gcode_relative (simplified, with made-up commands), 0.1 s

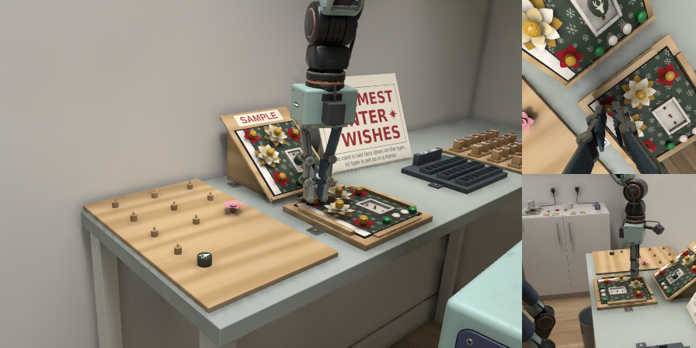R 510 -231 46, 0 0 -100, -44 -90 0, 12. Base. Camera 1 422 363, 66 -67 -34, -70 -71 4

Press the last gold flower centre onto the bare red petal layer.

G91 G1 X-0.1 Y0.1 Z-2.8 A0.0 B0.0 C0.0 S0.0
